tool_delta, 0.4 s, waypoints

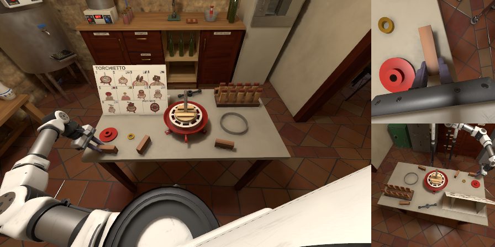R -440 646 369, 36 93 -2, -5 -1 -100, 23. Base. Camera 690, 0 77 63, 100 0 0

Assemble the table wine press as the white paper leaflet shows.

R528501481500500500477
